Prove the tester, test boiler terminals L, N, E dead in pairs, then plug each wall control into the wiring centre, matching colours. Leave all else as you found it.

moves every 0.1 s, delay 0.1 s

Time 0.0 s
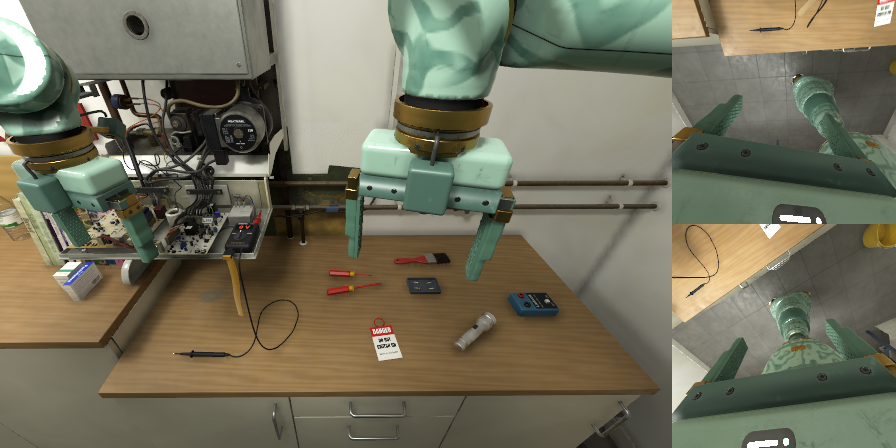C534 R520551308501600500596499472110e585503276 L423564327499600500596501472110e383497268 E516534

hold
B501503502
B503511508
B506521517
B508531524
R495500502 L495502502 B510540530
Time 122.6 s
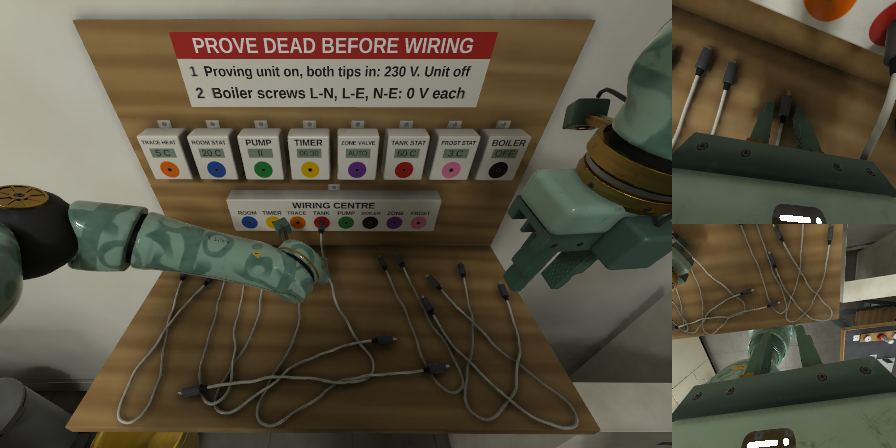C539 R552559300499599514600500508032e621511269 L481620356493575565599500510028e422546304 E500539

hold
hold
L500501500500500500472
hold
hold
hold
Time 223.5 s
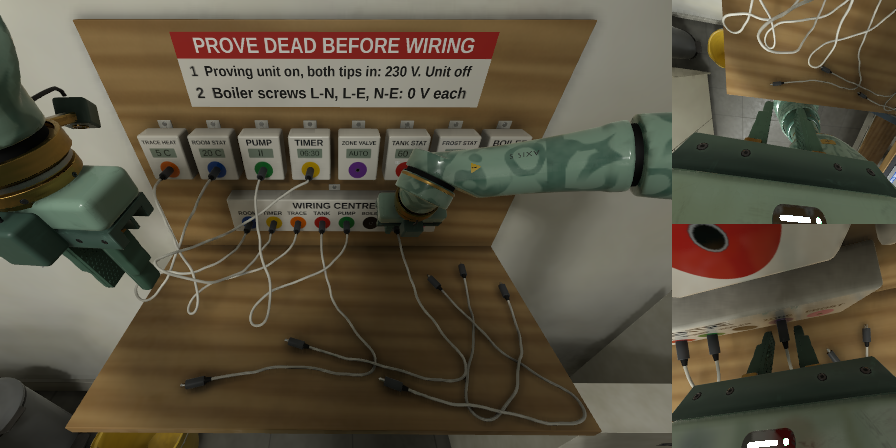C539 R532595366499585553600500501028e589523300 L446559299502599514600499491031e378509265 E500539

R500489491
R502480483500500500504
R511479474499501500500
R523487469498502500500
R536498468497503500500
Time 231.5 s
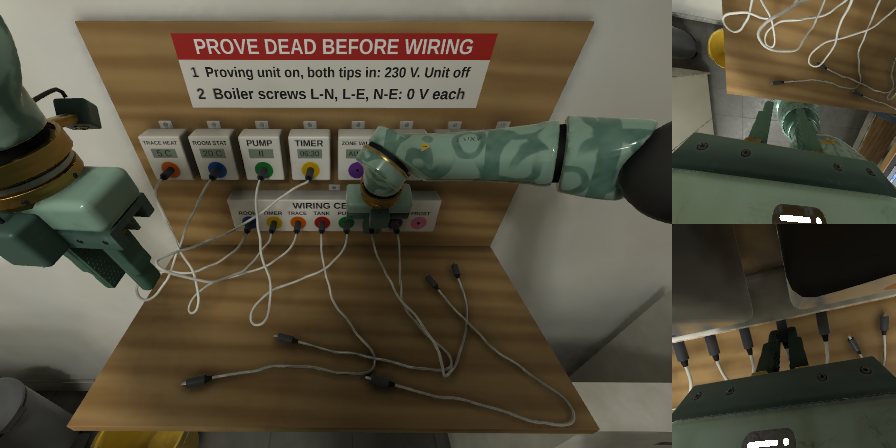C539 R519596366500593538600500501017e576528305 L446559299502599514600499491031e378510265 E500539

hold
R500498498500500500503
R500489491
R502480482
R509480472501497500500
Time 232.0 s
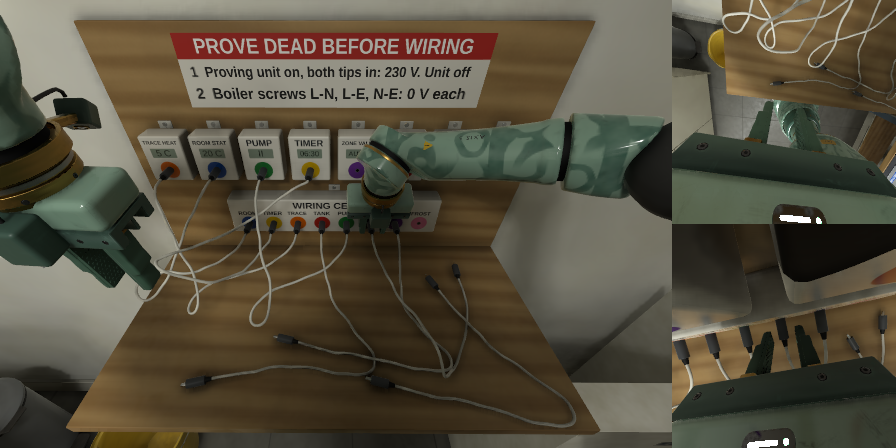C539 R519594364500592538600500501031e577527304 L446559299502599514600499491031e378510265 E500539

R518488465501493500500
R529500462501490500500
R536510462501487500500
R543516469501485500500
R546520479501483500500
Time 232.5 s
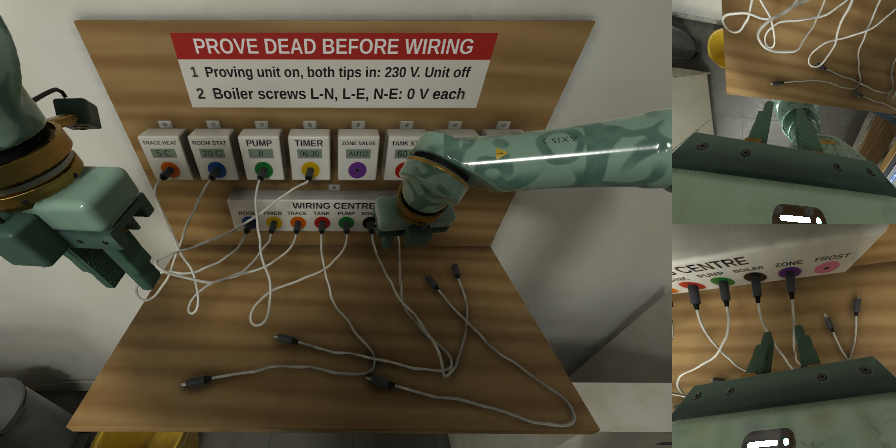C539 R530591347494591540599500515031e597521296 L446559300502599514600499491031e378510265 E500539

R548524492501483501500
R545526505502484501500
R533529511502489500500
R518531512501494500500
R507532512500497500500
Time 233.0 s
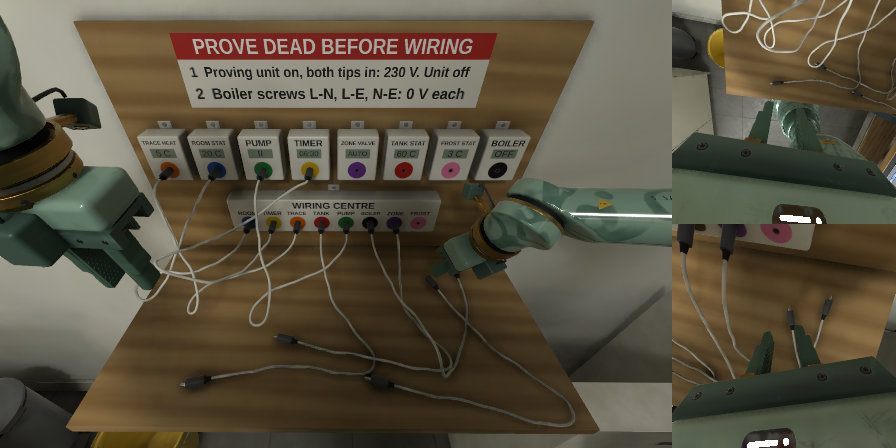C539 R553604344482590540591500542031e617531282 L446559300502599514600499491031e378510265 E500539

R501529510
R500518506
hold
hold
hold
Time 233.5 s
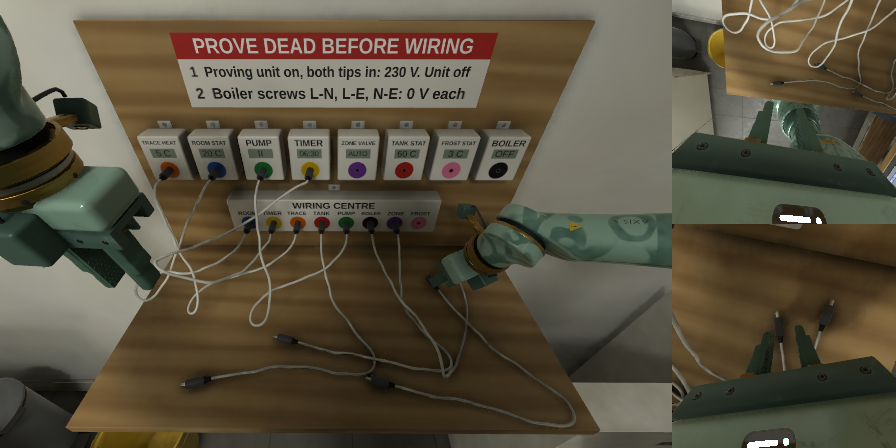C539 R555616349481590539590500544031e616537284 L446559299502599514600499491031e378510265 E500539

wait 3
R499499499
hold
hold
R500499500
hold
R498502499500501500497
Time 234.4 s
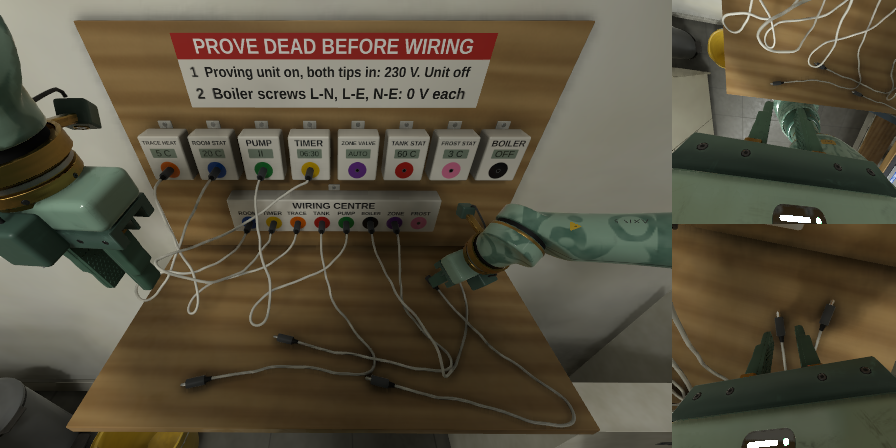C539 R554615349481590539590500544031e616537285 L446559300502599514600499491031e378510265 E500539

R495507498500503500500
R494511499500503500500
R495513502500502500500
R497511503
hold
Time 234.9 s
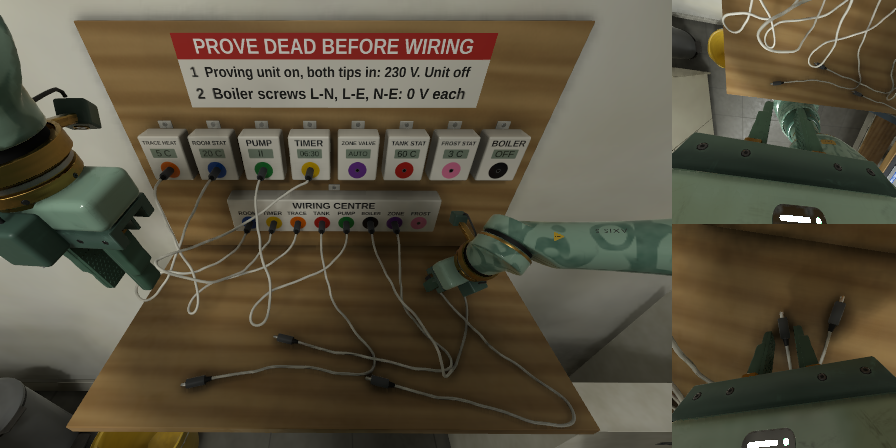C539 R552620349482590540591500541028e614539287 L446559299502599514600499491031e378510265 E500539

hold
hold
R500500500500500500472
hold
hold
hold
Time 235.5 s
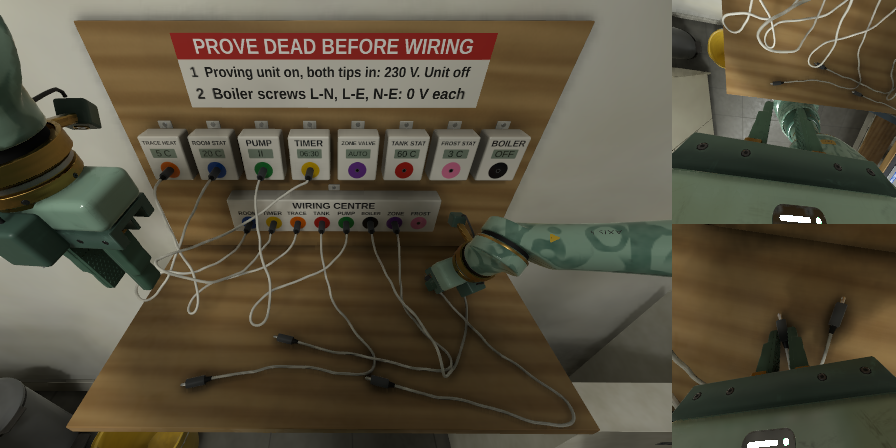C539 R552621349482590540591500540012e613540287 L446559300502599514600499491031e378510265 E500539

hold
hold
R500489499
R499478499500501500500
R496468497500506500500
R493464494500512500500
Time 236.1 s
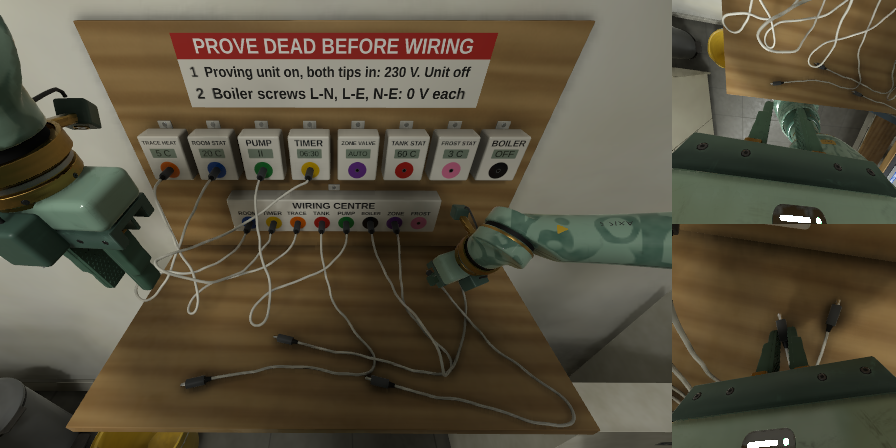C539 R552615349483590540592500539012e614538287 L446559299502599514600499491031e378510265 E500539

R488461494501519500500
R485463498500523500500
R486472509500522500500
R489483520500517500500
R494492526500509500500
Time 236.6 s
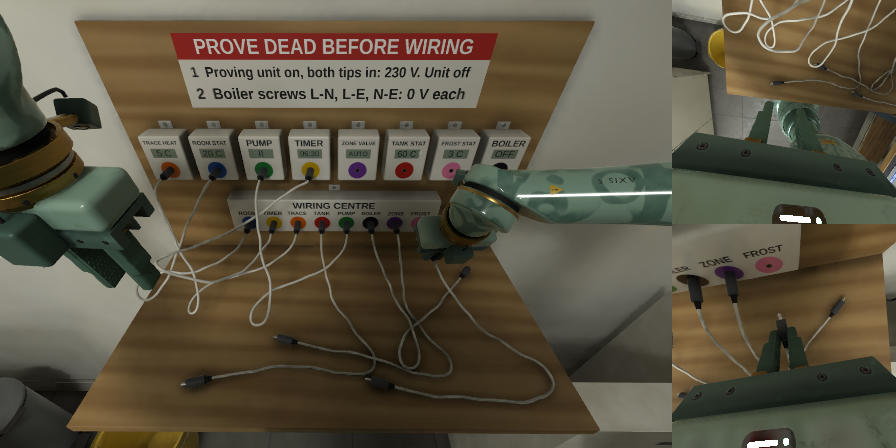C539 R546597350498590544600500504012e608528290 L446559300502599514600499491031e378510265 E500539

R499497525
R501500514501500500500
R500499504
hold
hold
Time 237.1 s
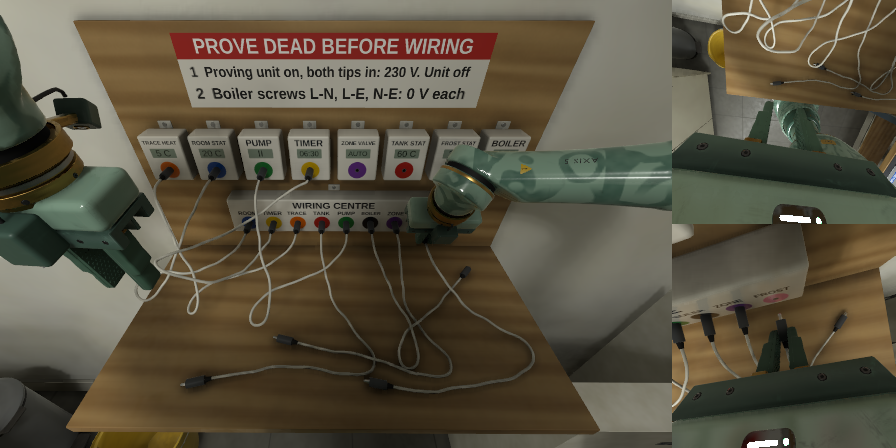C539 R545596358500590544600500499012e602527294 L446559299502599514600499491031e378510265 E500539

R500500504
R501500509500499500500
R500500510
R500500509501499500500
R500500510
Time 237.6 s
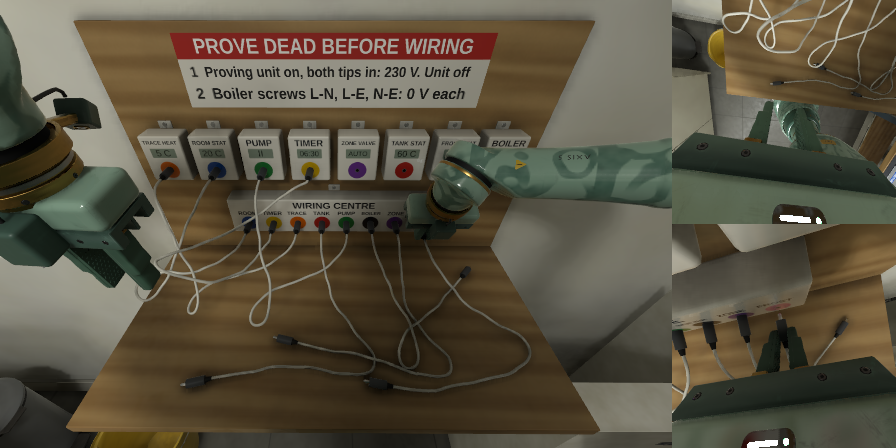C539 R545596362500590544600500500012e600528295 L446559299502599514600499491031e378510265 E500539

R500500512
R500499512
R500499514
hold
R500500509
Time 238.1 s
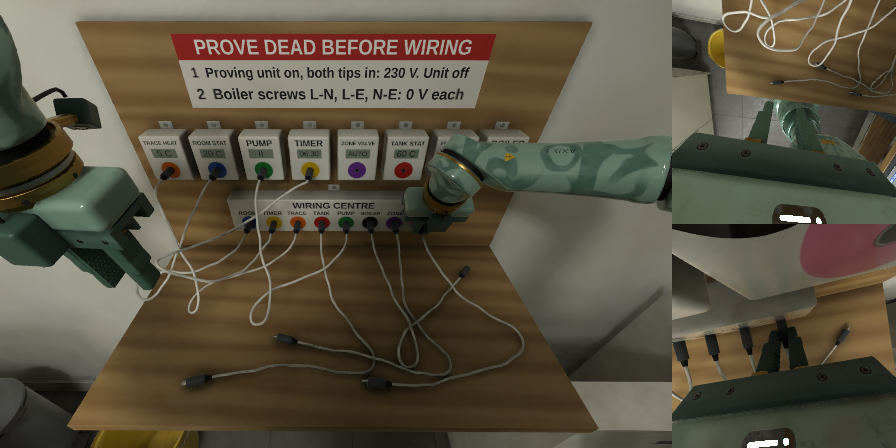C539 R545596367500590543600500500012e598529298 L446559300502599514600499491031e378510266 E500539

hold
hold
R501499504501500500500
R502499500500500500516
hold
R501500499
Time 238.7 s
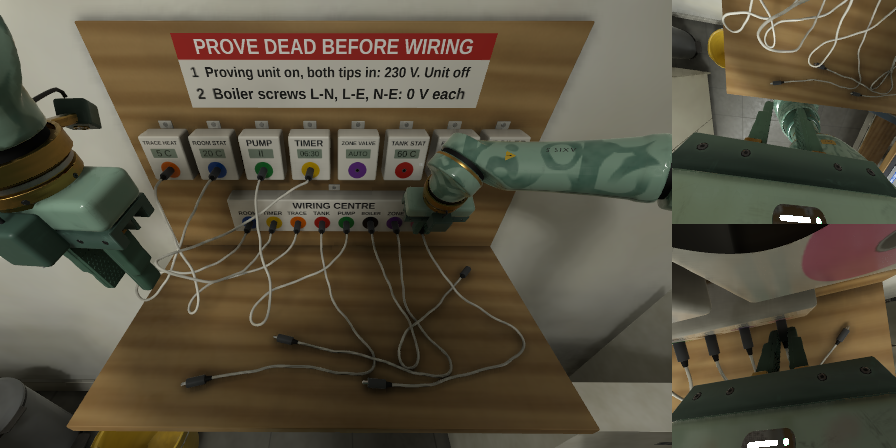C539 R545596366500590543600500500020e598529297 L446559299502599514600499491031e378510265 E500539

hold
R500497497
R500488490
R502479480500501500504
R510482467500508500500
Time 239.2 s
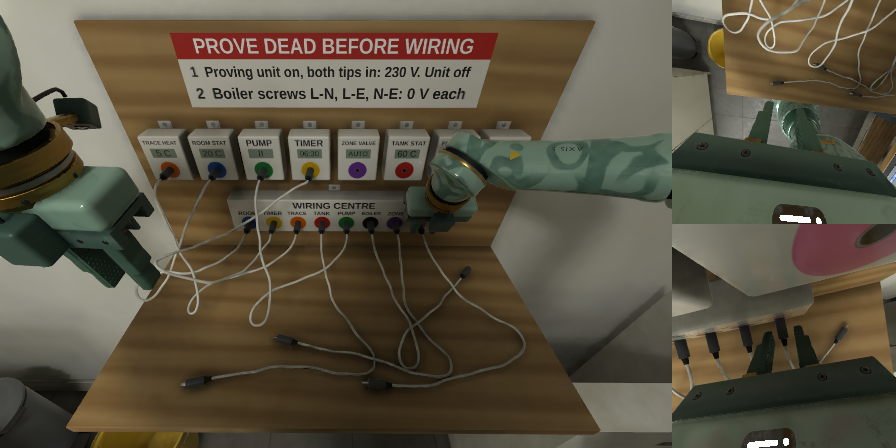C539 R545594364500590543600500500028e599527296 L446559299502599514600499491031e378510265 E500539

R519492457500517500500
R529507456500526500500
R537520462499532500500
R542528485499535500500
R540532509500534499500
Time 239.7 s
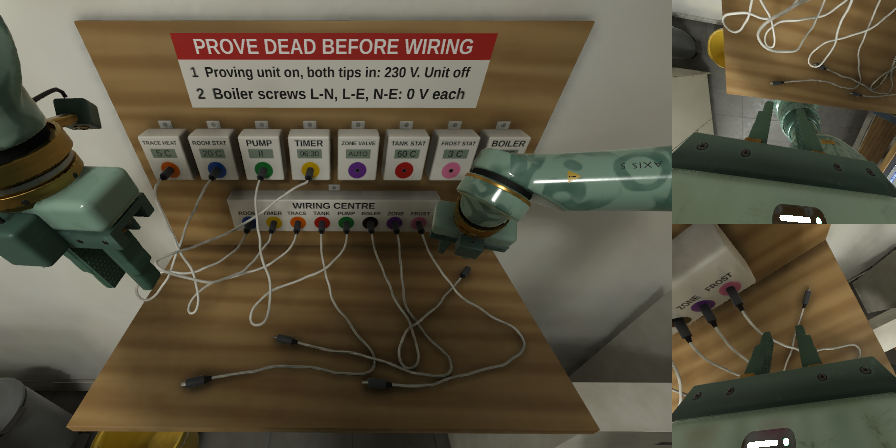C539 R557593344515590541594501465032e609524288 L446559300502599514600499491031e378510265 E500539

R529535520500526499500
R516534522500515499500
R508532520500506500500
R503529517
R501518510
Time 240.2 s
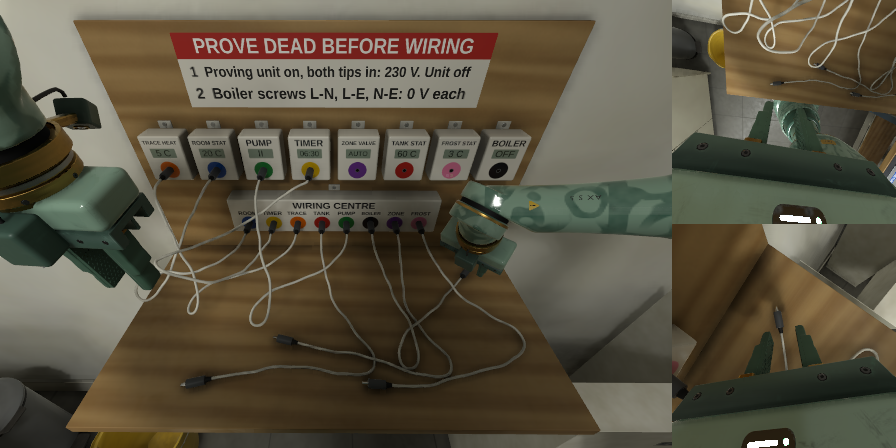C539 R570611353530590532573500432032e605534293 L446559299502599514600499491031e378510265 E500539

R500506504
hold
hold
R501505501500500500495
R503511503
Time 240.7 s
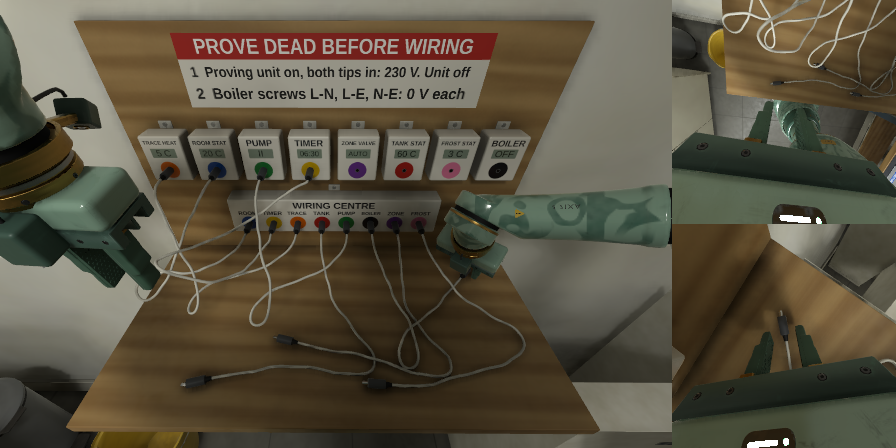C539 R570615355529590532573500432032e604537294 L446559300502599514600499491031e378510265 E500539

R504514504
R503512504
R502507502
hold
R501502500500500500473
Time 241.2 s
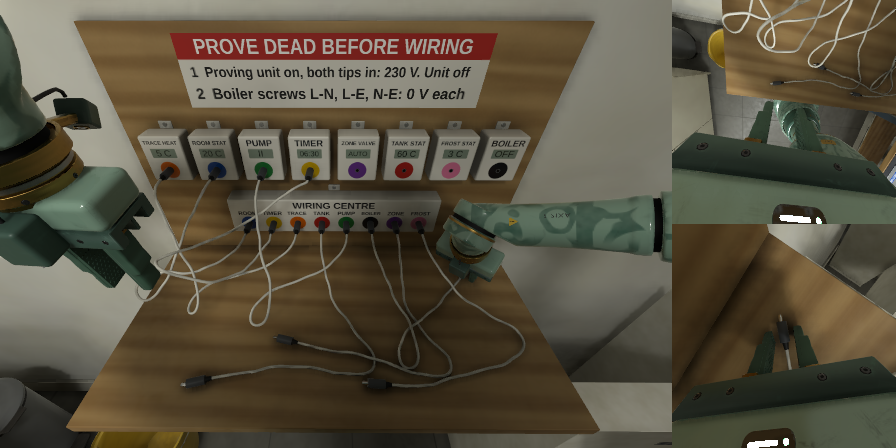C539 R572621357530590532573500432027e603540295 L446559300502599514600499491031e378510265 E500539

hold
R500502500
hold
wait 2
R500492492
R500481484500499500500
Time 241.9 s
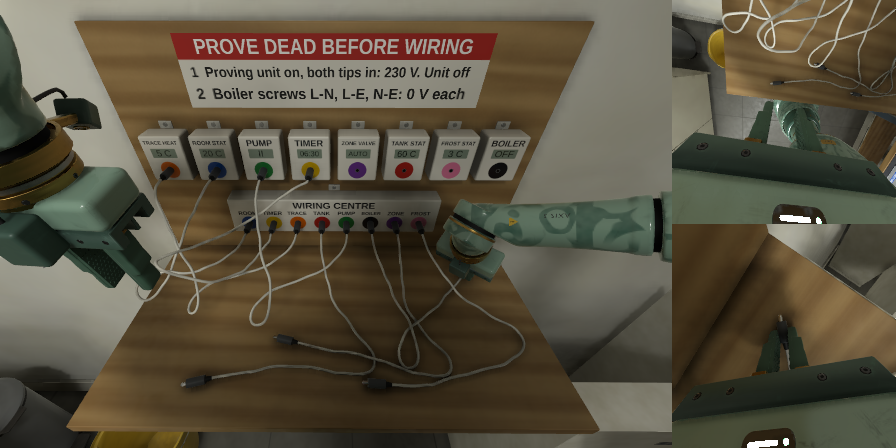C539 R572621357530590532573500432013e603540295 L446559300502599514600499491031e378510265 E500539

R501468481500495500500
R502460481499490500500
R504453483499485500500
R504449485499482500500
R505446488499480500500
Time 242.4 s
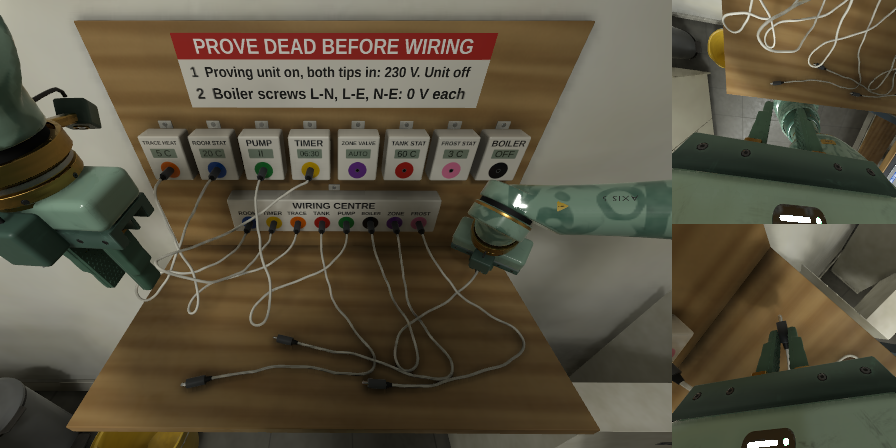C539 R573604348525590536582500443013e612529287 L446559300502599514600499491031e378510265 E500539

R505445492499478500500
R505445500499476500500
R505446508499475500500
R505452516499477500500
R504462522500481500500
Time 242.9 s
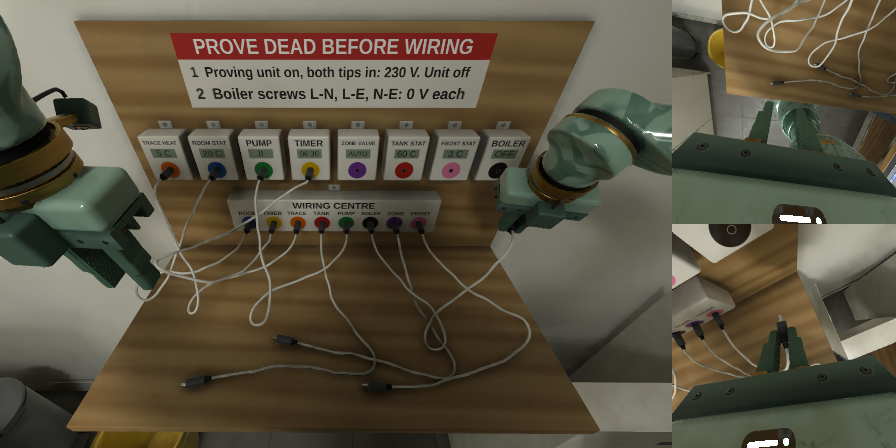C539 R575575346508591541598500482013e622519273 L446559300502599514600499491031e378510265 E500539

R502477528500489500500
R500492529500496500500
R500499519501499500500
hold
R501499499
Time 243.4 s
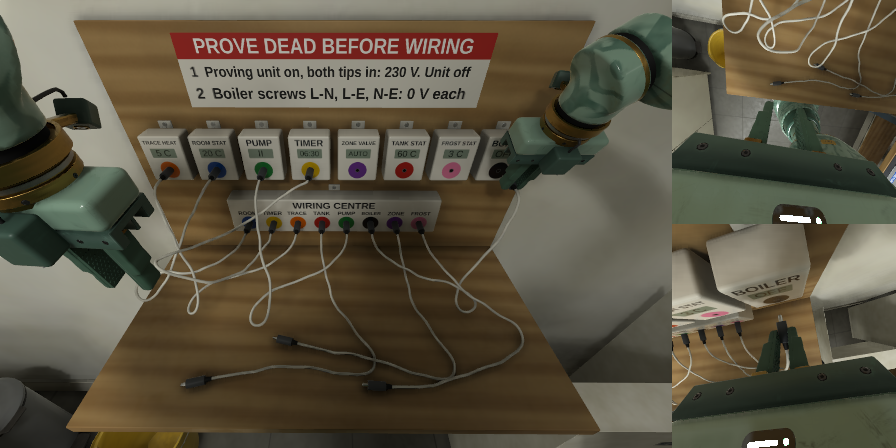C539 R576564359500591541600500500013e618516277 L446559299502599514600499491031e378510265 E500539

R500499499
hold
hold
R500500503
R500500507
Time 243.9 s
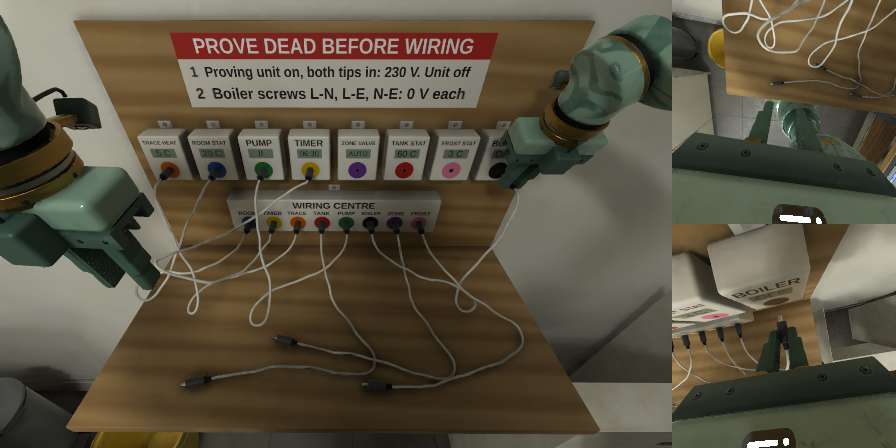C539 R576564359500591542600500500013e618516277 L446559299502599514600499491031e378510265 E500539

R499500509501500499500
R499500510
R500500510
R500499511
R500500513
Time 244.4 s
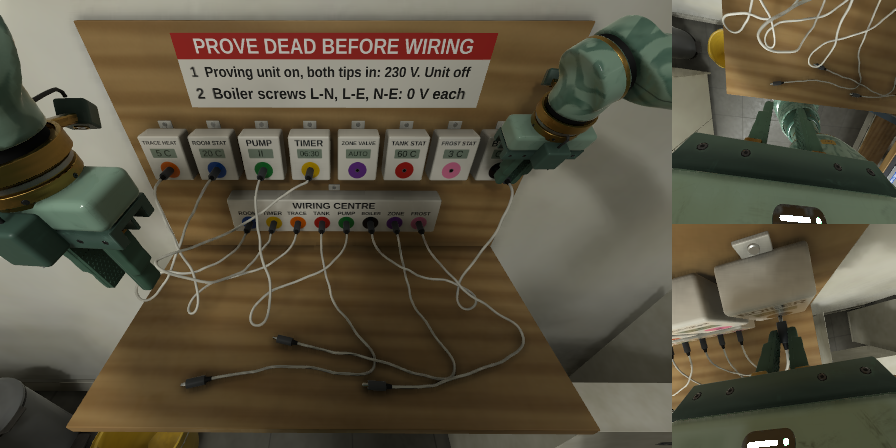C539 R576564364501590543600499500013e615516280 L446559300502599514600499491031e378510265 E500539

R500500515
R500500514
hold
hold
hold
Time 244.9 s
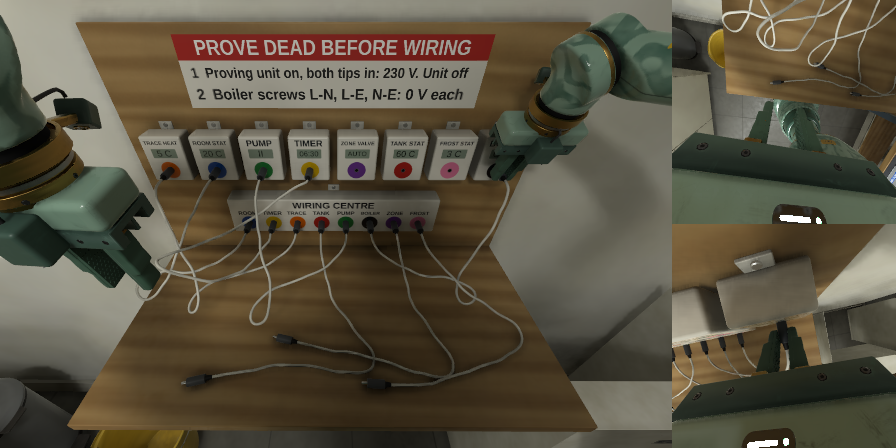C539 R576564367501591541600499500013e612516284 L446559300502599514600499491031e378510266 E500539

hold
R500500505501500500500
R501500501500500500515
hold
R500500499500500500500
hold
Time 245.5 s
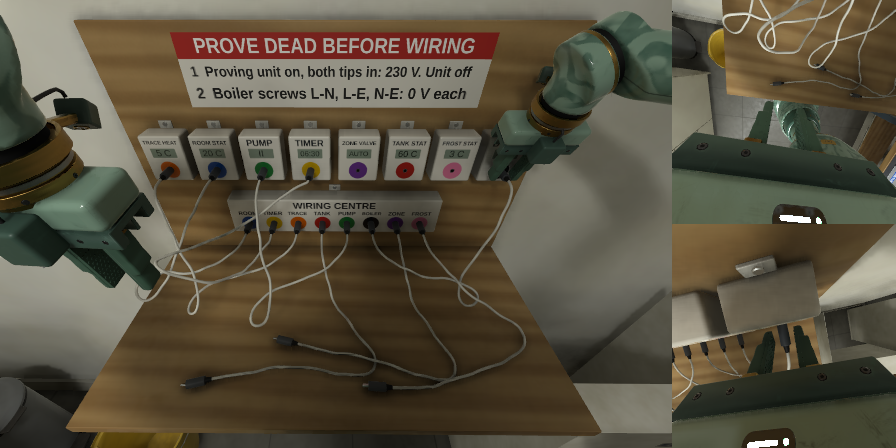C539 R576565366501592540600499500028e612516282 L446559299502599514600499491031e378510265 E500539

R500497497500500500503
R500489491
R498480481500499500500
R489486470500493500500
R479499463500486500503
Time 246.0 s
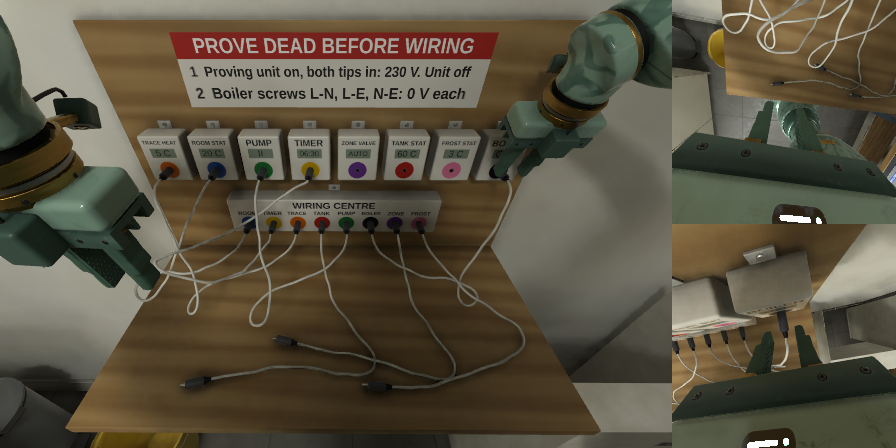C539 R575559360500591540600499502031e614514279 L446559299502599514600499491031e378510265 E500539

R471514461500481500500
R465526461500478500500
R462531460500477501500
R462531460500477501500
R463531460500476501500
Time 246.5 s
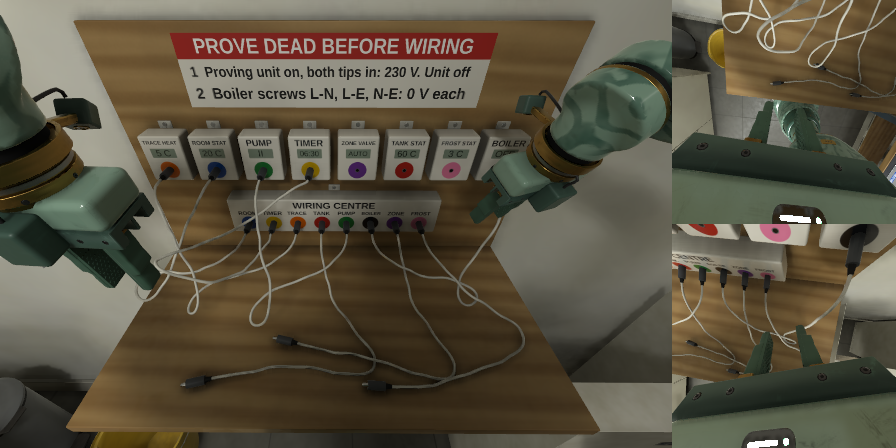C539 R558570340485591538593499538034e621518273 L446559299502599514600499491031e378510265 E500539

R462532459499476501503
R462532458499476501500
R462531458500476501500e494506510
R463530459500476501500e491507514
R463531458500476500500
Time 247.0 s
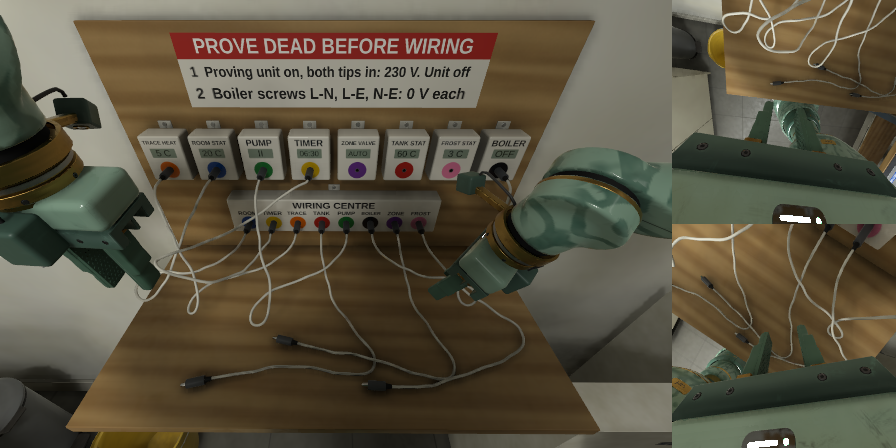C539 R538587318470591529568499574037e621523275 L446559299502599514600499491031e378510265 E500539

R463531459500476500500
R465532461499477501500
R473535469499483501500
R482536480500489501500
R491536490
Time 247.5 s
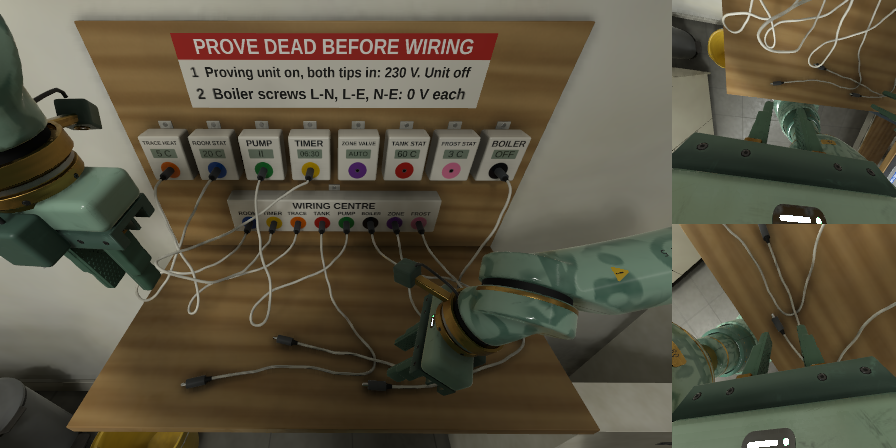C539 R522605299462591515536499593037e612531287 L446559300502599514600499491031e378510265 E500539

R496533497500498500500
R499520499
R500507500
hold
hold
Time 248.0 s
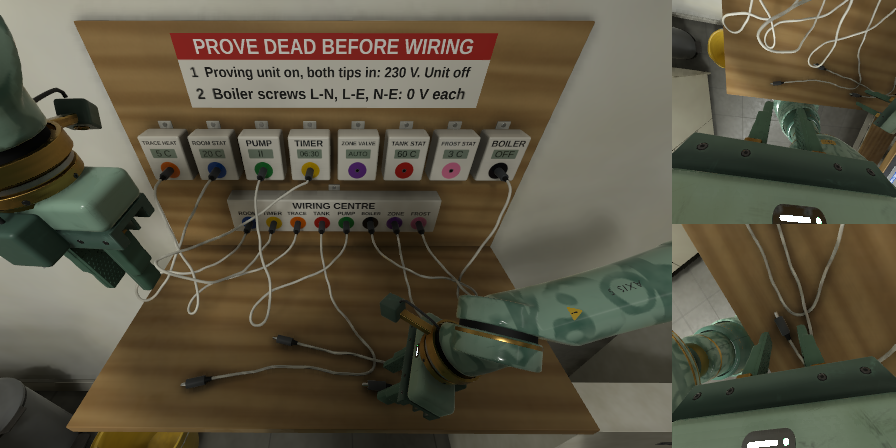C539 R520616298461591514533499595037e608539291 L446559300502599514600499491031e378510265 E500539

R499505499500500500505
R498511500
R497513500
R496511501
R497507500
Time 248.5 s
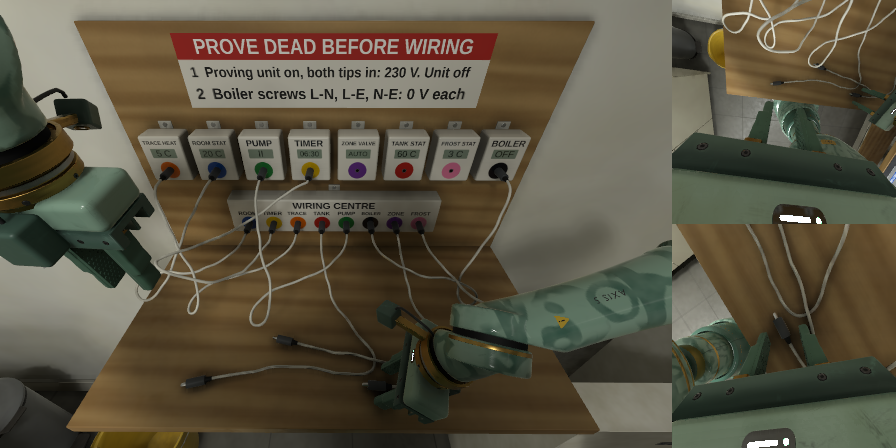C539 R519620298461591514532499595042e607542292 L446559300502599514600499491031e378510265 E500539

hold
hold
R500502500500500500460
hold
hold
hold
